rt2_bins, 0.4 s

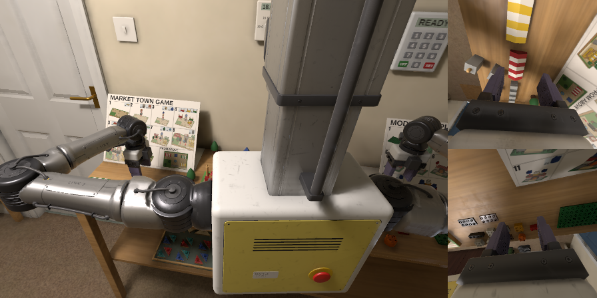R 273 -468 148, 0 0 -100, -19 -98 0, 51. L 371 426 98, 0 0 -100, 98 -21 0, 62. Base. Camera -351 141 676, 83 -3 -56, -2 -100 1

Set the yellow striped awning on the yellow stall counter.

0 128 128 128 128 128 128 115 124 183 99 128 128 128 88 128 128 128
